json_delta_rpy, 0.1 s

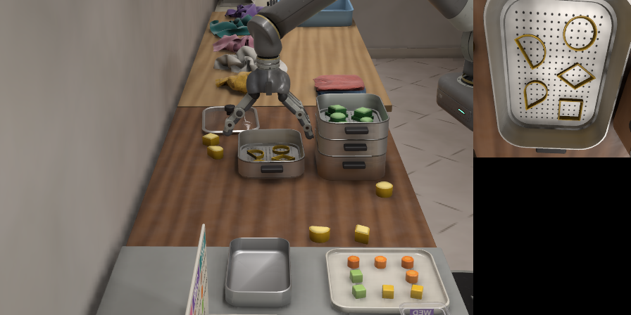R 607 -104 89, 0 0 -100, -99 17 0, 152, tips 0 -107 166, 30 106 169, 0 105 168, -30 106 169. Base. Camera 972 1703 788, -14 -91 -39, -99 16 -2

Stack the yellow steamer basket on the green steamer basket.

{}
